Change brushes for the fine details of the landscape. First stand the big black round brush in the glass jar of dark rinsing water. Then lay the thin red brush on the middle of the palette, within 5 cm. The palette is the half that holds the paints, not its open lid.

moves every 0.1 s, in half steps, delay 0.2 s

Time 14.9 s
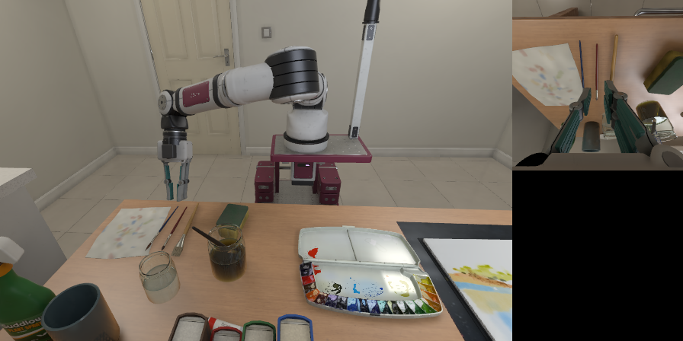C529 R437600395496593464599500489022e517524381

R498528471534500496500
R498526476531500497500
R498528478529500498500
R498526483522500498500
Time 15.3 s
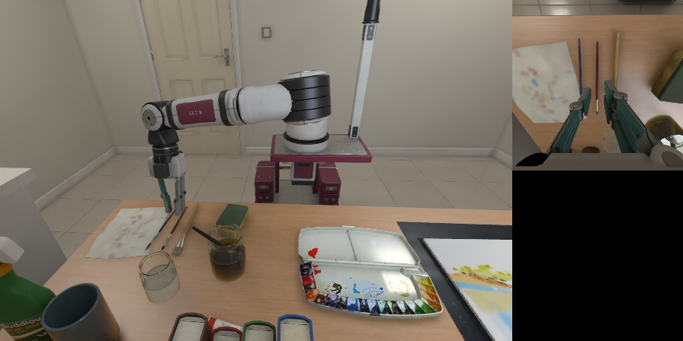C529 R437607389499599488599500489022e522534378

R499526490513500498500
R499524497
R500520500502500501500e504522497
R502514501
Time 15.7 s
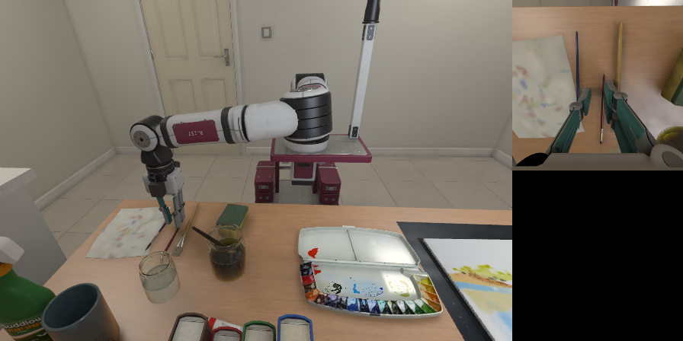C529 R436613386501600500599499489022e522540377

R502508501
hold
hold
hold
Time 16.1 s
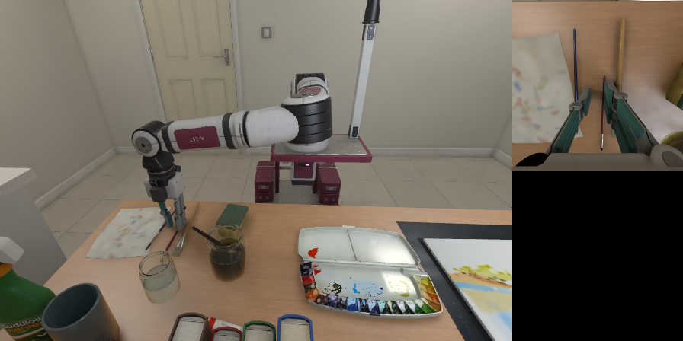C529 R436615386500600500599500489022e522542377

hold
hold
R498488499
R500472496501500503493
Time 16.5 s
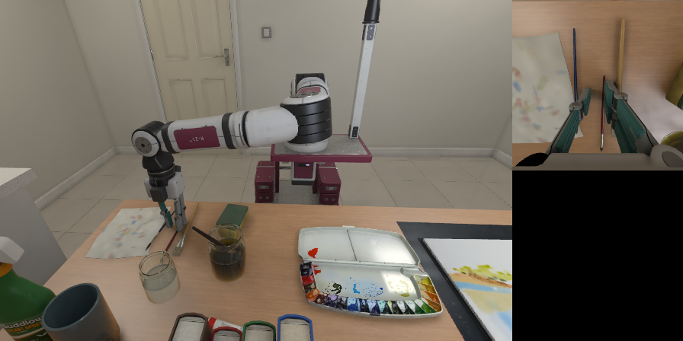C529 R436615386501600500599499489022e522542377

R503470483
R505480471500498500500
R507492463
R507502463e508512498
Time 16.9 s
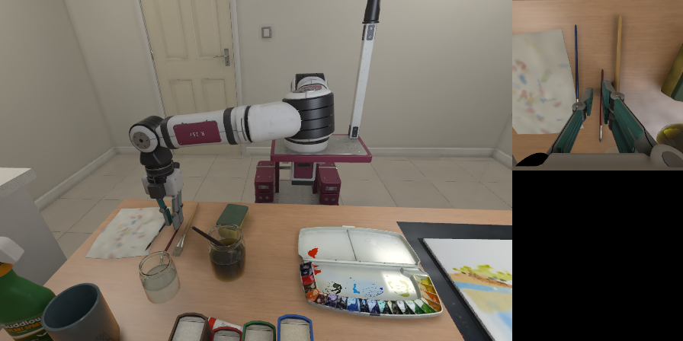C529 R437611383500600500599500490015e524540377

R506512478
R501516494
R500518500
R501516503
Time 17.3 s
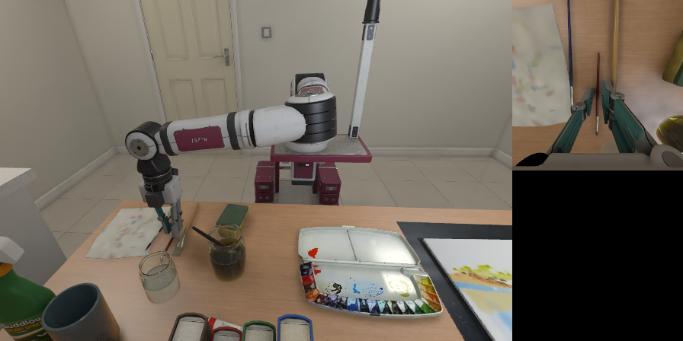C529 R438613377500600500600500490015e524542377

R502508501
hold
hold
R502498501500500500485
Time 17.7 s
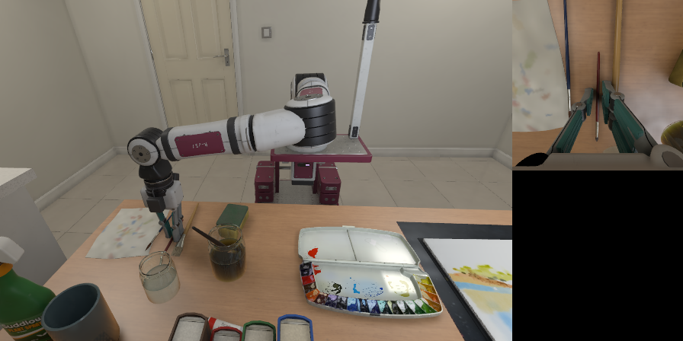C529 R438616377500600500599500490015e524543377

hold
hold
hold
hold
hold
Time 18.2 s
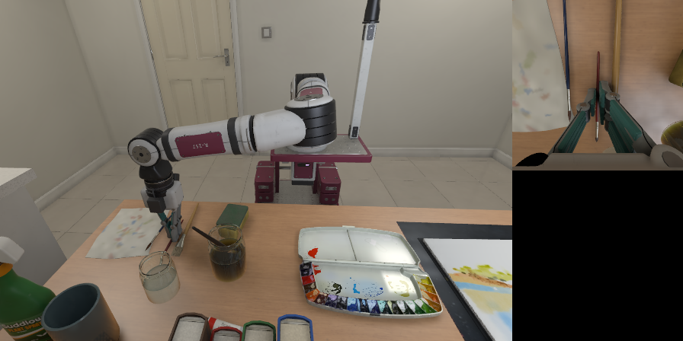C529 R438616377500600500599500490005e525543377

hold
hold
R499496502
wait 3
R501484503
R501470503
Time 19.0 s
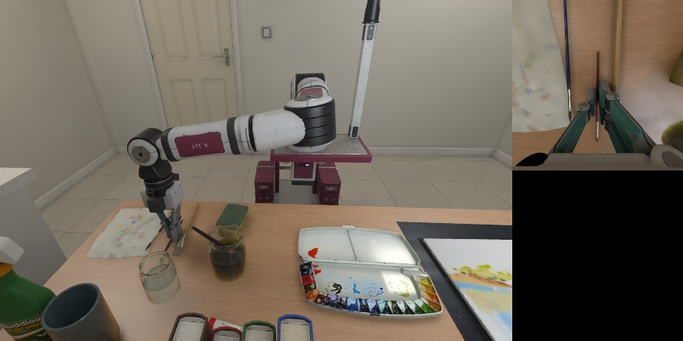C529 R437616377500600500599500490005e524543377

R505446498496496503500
R512424495494492506500e528460500
R523406492489488512500e553452500
R533402486484482516500e563446503
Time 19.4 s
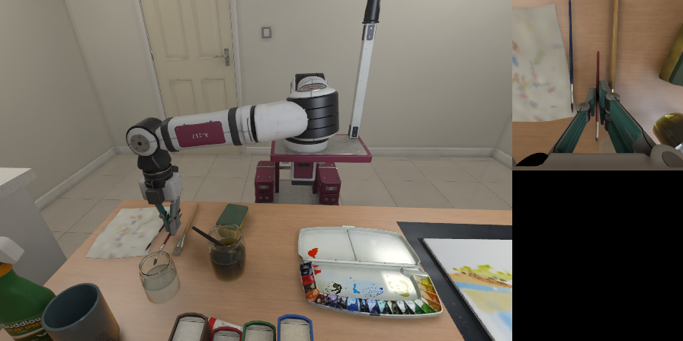C529 R438608377498600498600501492005e525539377

R538398485483478518500e571438508
R538398485483478518500e571440512
R540398486481478517500e568440518
R541398484480476519500e568442522
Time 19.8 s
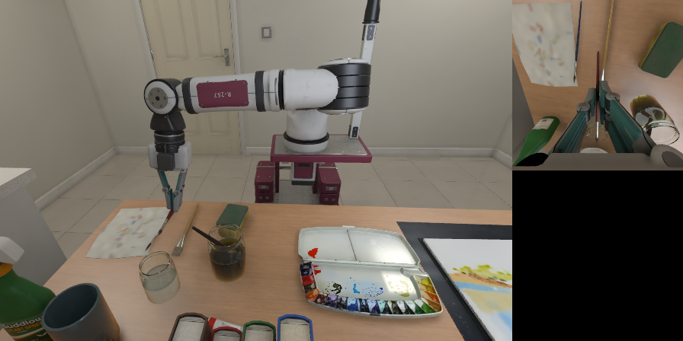C529 R445587374487598486599514505005e539527378

R543406481482476520500e567452524
R548412479482476520500e574454528
R559434476480476519500e581468527
R572454474479476520500e589486529
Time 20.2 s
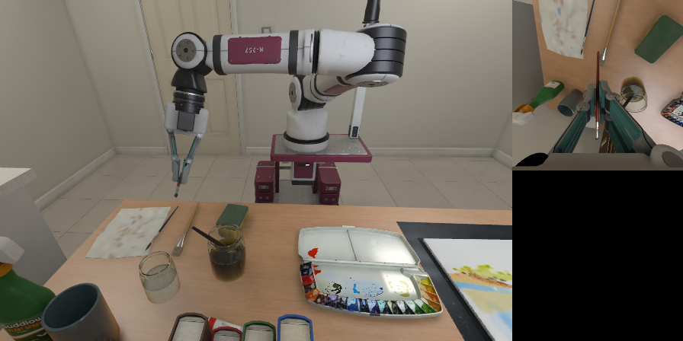C529 R456564369476591467592532521005e558513384

R577462472479476520500e593496531
R579468469479476520500e592500536
R580470467479476520500e590504539
R581470470479474520500e585508541
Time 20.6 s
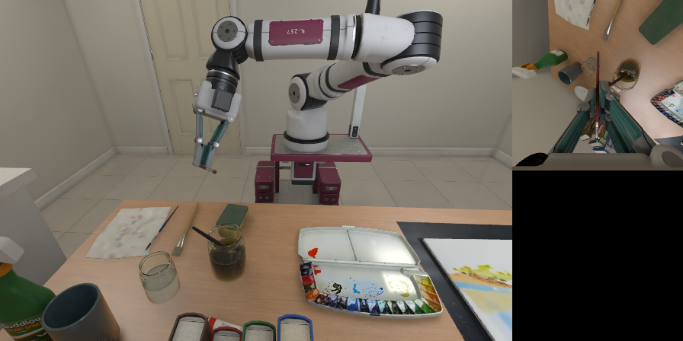C529 R473555362470580449581550531005e578511391

R580472472486474517500e575514538
R578482471495474513500e565512536
R573494472509474508500e544510527
R568502476520474502500e526504519
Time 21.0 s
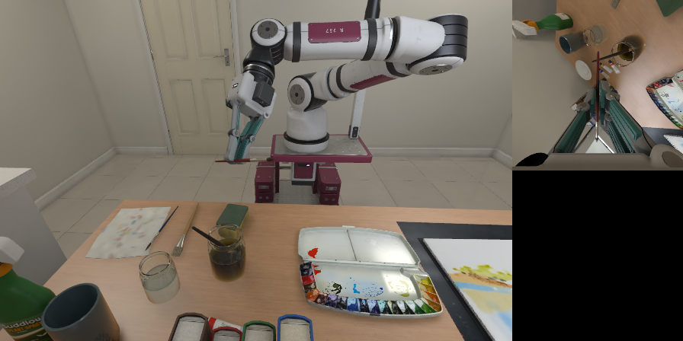C529 R490551355471571436567563539005e595513399

R565508479526474499500e517500514
R561508481529474498500e515500511
R564508481531474499500e508502507
R562510480529476498500e508500507
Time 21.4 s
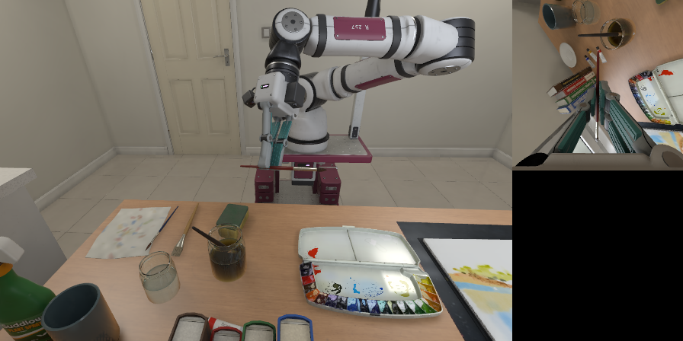C529 R505552350482582445557554562005e600514403

R562518480529476498500e507504504
R560528483529476498500e509514500
R555548483526478499500e509526496
R553568484524478498500e509536492
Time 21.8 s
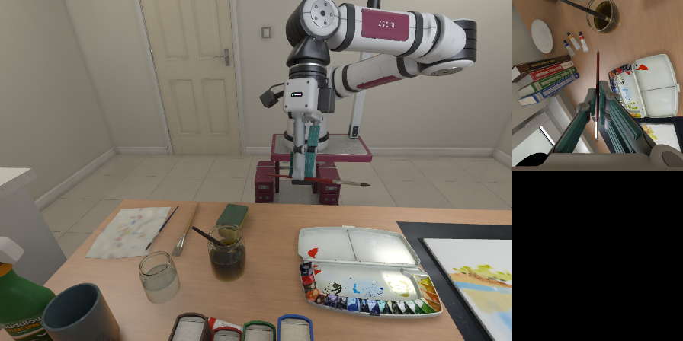C529 R518557345491592462544538582005e602516403

R550582485522480498500
R549590486522480498500
R549592486523480499500e508548491
R549588486522480498500e506552490
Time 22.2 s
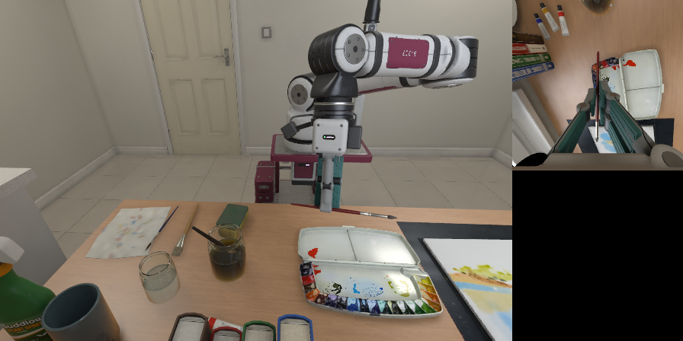C529 R530575341497598479530521593005e605524402

R549588486522480498500e502556488
R544580488522482498500
R531560490515488497500
R519536495508492498500
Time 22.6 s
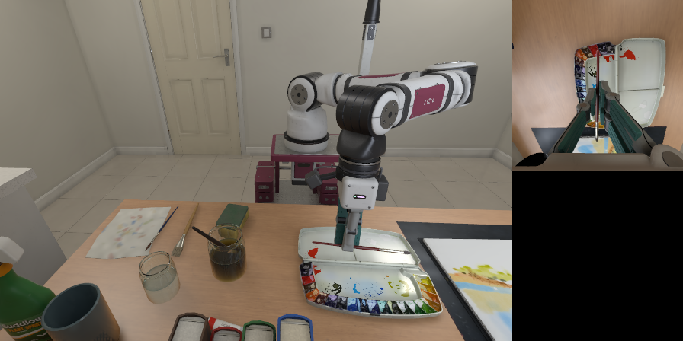C529 R540595338499600496517504599005e605536400

R510514499
R503502502
R499496502500500500500
R499496502
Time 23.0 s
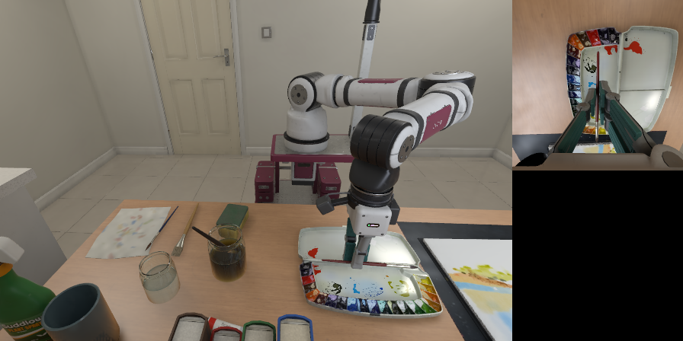C529 R543600337500600500513500599005e605538399

R499498502
R499508502
R498522503
R496540503500498500500e503528499
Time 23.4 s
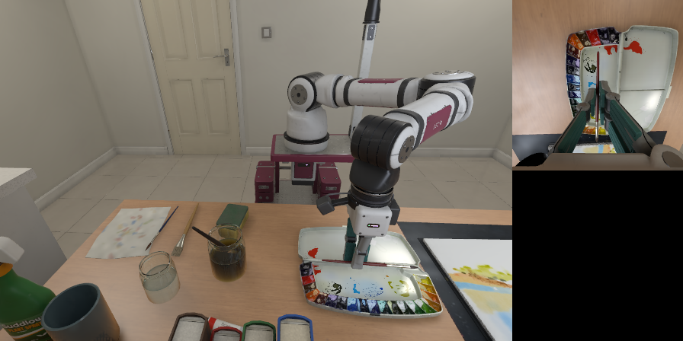C529 R543601337500600500513500599005e605538399

R496550503e503534499
R497546501e501530498
R499534502e499524497
R499518502
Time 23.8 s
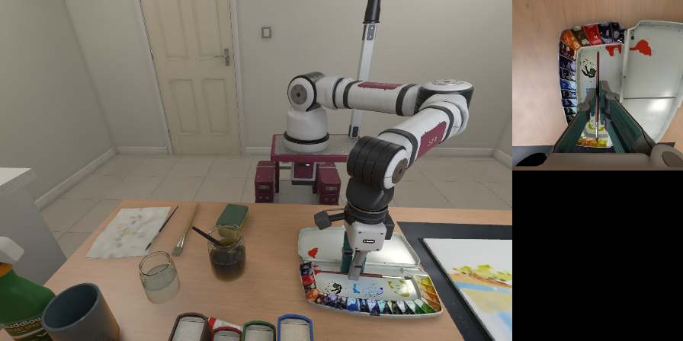C529 R543612337500600500512500599005e605545398

R499510502
hold
R499498502
hold
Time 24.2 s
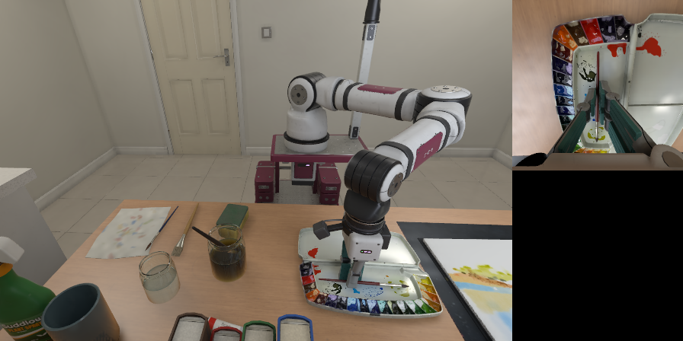C529 R543615337500600500512500599005e605547398

hold
R499496502500500500514
hold
hold
hold
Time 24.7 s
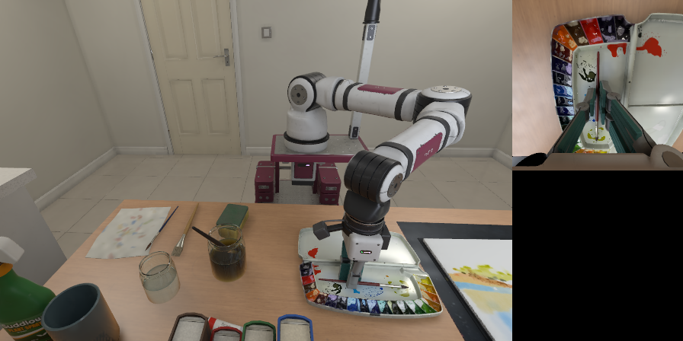C529 R543615337500600500512500599015e605547398

R499490502
R499478502
R501462503496500500507
R500446504491500500500
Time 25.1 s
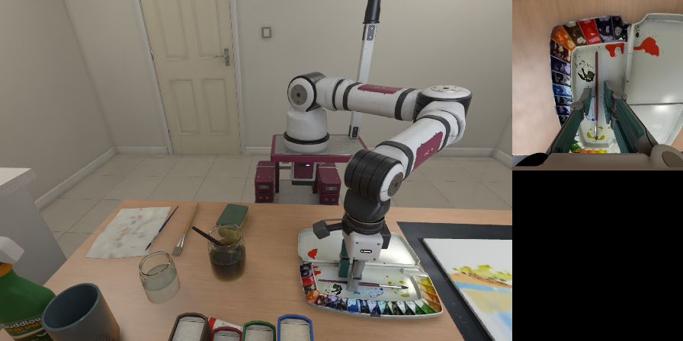C529 R543614337500600500512500599020e605547398

R500440509482500499523e523468524
R499446511472500500500e533474535
R499454513468500500524e536478538
R498454515463500500500e535480540
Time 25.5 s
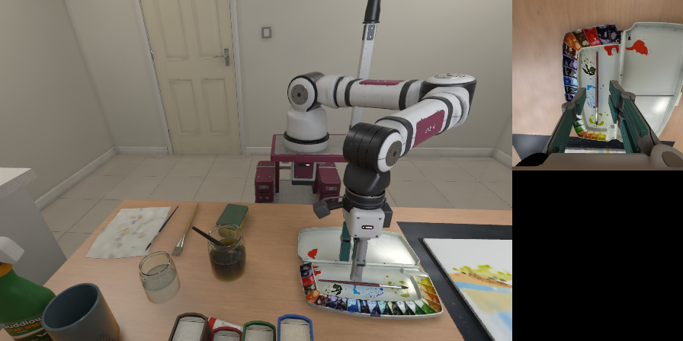C529 R543603338500599487512513598043e610539403

R498452515461500501525e536484543
R498454515463500500500
R498456515463500500524
R497456514463500500500
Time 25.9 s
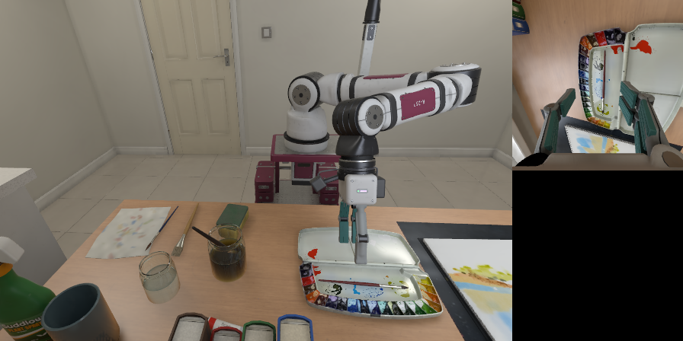C529 R543593341500592460512540591079e617535412

R498454515463500500524e524496534
R499456513466500499500e523506529
R499462513470500499513
R497472510479500500500
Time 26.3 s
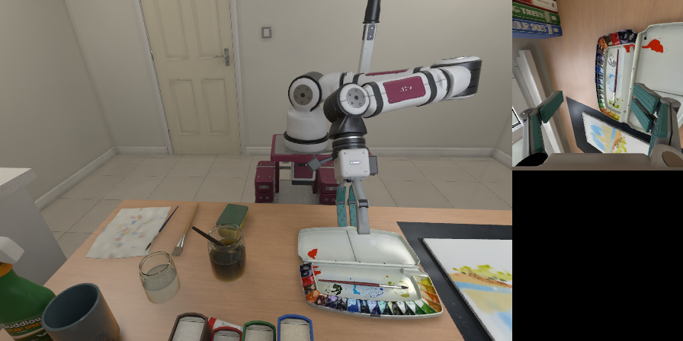C529 R543584344500578437512563577114e622533419

R499482506488500500500
hold
R499496502
hold
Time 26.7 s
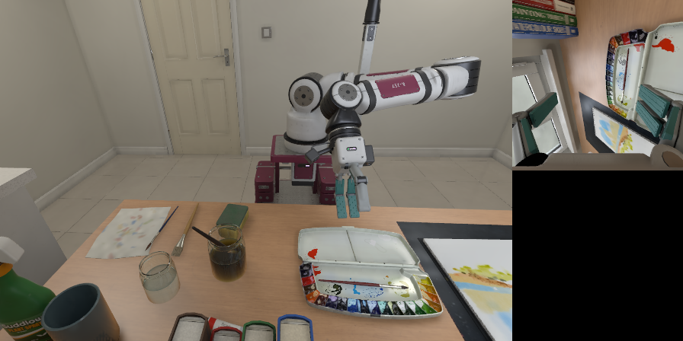C529 R543581345500571429512570570120e624534421

hold
hold
hold
hold
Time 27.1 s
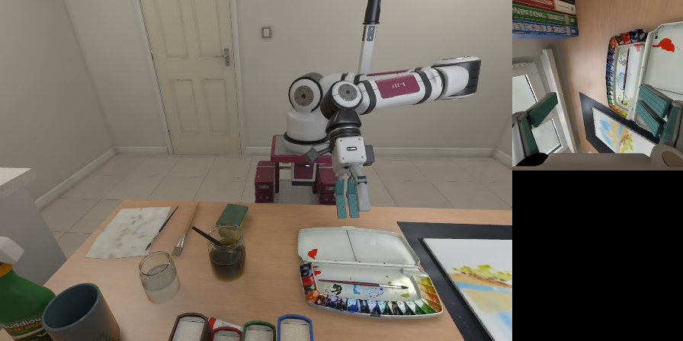C529 R543581345500571429512570570120e624534421

hold
hold
hold
hold
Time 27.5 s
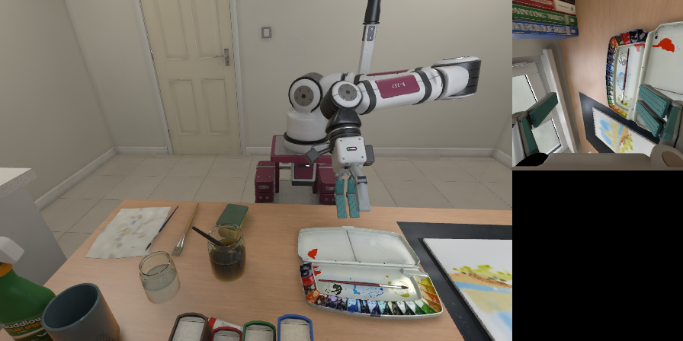C529 R543581345500571429512570570120e624534421

done
